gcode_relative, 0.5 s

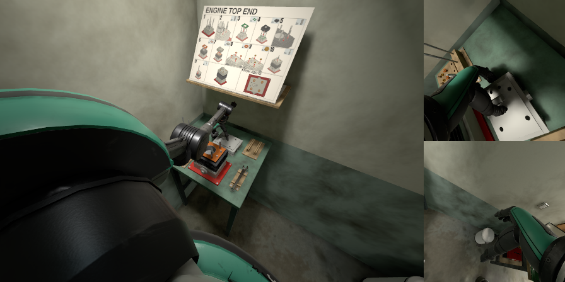R 378 -440 493, 0 0 -100, 100 0 0, 96, tips 15 -12 123, 21 106 124, 4 106 125, -13 107 122, -28 104 102. L 552 440 46, 4 -37 -93, 11 -92 38, 72, tips 15 -3 124, 23 -90 125, 6 -90 125, -10 -40 66, -21 -39 60. Base. Head 43 45. Camera 64 55 641, 51 48 -71, 68 -73 -1

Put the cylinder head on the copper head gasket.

T2 G91 G1 X0.2 Y0.5 Z-0.4 A0.0 B0.0 C0.0 S54.6
T2 M100 (thumb) -0.1 -8.8 0.2
T2 M100 (index) 0.0 10.4 0.0
T2 M100 (middle) 0.0 8.9 0.0
